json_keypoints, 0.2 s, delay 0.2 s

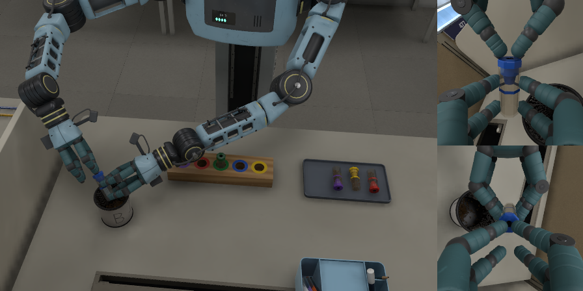R 613 -281 192, 41 53 -74, 70 33 63, 3, tips 19 -10 129, 19 9 129, -19 13 131, -19 -13 131. L 621 -231 153, 58 -78 -24, -70 -33 -63, 17, tips 18 16 129, 19 -17 131, -19 -17 130, -19 16 130. Base. Camera 1200 158 1052, -64 -13 -75, -20 98 0
{"right": {"points": [563.8, -344.6, 280.1, 605.1, -284.4, 184.2, 621.5, -276.6, 199.0], "thumb": [18.7, -10.3, 129.4], "index": [18.6, 9.2, 129.1], "middle": [-18.6, 12.8, 131.1], "ring": [-18.6, -12.9, 130.9]}, "left": {"points": [551.6, -137.4, 181.9, 608.5, -236.7, 141.4, 634.4, -224.6, 164.6], "thumb": [17.6, 15.7, 129.4], "index": [18.6, -17.3, 130.8], "middle": [-18.6, -17.4, 130.4], "ring": [-18.6, 15.7, 130.1]}, "base": [0.0, 0.0, 0.000]}

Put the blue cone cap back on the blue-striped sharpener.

{"right": {"points": [557.8, -349.0, 287.4, 586.1, -296.3, 178.8, 629.7, -275.5, 218.1], "thumb": [18.8, -33.7, 131.9], "index": [18.6, 27.4, 131.3], "middle": [-18.6, 25.8, 131.1], "ring": [-18.6, -25.9, 130.9]}, "left": {"points": [550.4, -140.0, 183.4, 611.6, -238.1, 149.3, 627.2, -230.7, 163.4], "thumb": [18.1, -17.2, 108.5], "index": [18.6, 29.7, 91.6], "middle": [-18.6, 28.7, 93.2], "ring": [-18.6, -30.0, 92.2]}, "base": [-0.2, 0.1, 0.000]}
